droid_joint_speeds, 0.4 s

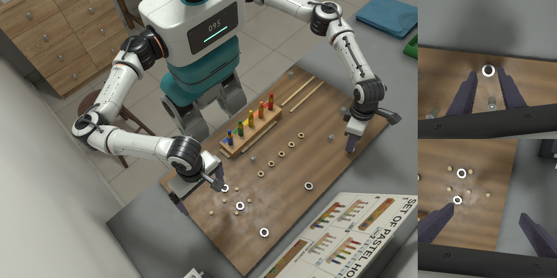R joints 91 58 -79 89 -90 102 -152, 494 -358 175, 0 0 -100, 6 -100 0, 128. L joints 86 13 -91 44 84 -82 50, 646 164 57, 9 3 -100, 31 -95 0, 40. Torso joints 339. Base. Camera 809 -448 970, -48 24 -84, 62 77 -14

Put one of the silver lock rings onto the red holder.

[0.00, 0.00, 0.00, 0.00, 0.00, 0.00, 0.00, 0.00, -0.08, -0.07, 0.00, -0.13, -0.03, 0.07, -0.06, 0.69, 0.000, 0.000, 0.000, 0.000]
